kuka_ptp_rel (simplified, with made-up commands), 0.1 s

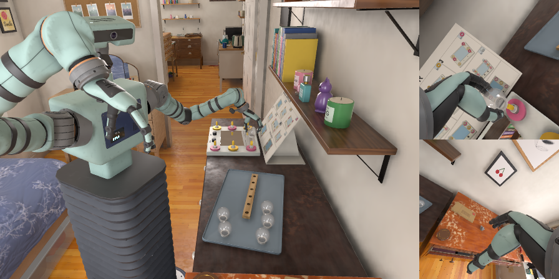R joints 98 89 -49 100 132 -116 75, 453 -330 494, 0 0 -100, 100 0 0, 81, tips 13 -10 103, 18 89 104, 3 90 105. L joints -6 49 37 104 81 -96 29, 362 579 132, 0 0 -100, -97 -25 0, 41, tips 13 -11 105, 18 -64 105, 3 -64 105. Torso joints 300. Base. Camera 810 -661 713, -44 79 -43, 88 48 -2

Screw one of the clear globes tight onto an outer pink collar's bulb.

L: PTP_REL {A1 0.02, A2 -0.56, A3 -0.20, A4 -0.35, A5 -0.67, A6 0.63, A7 -0.76}
L: GRIP(25.8)
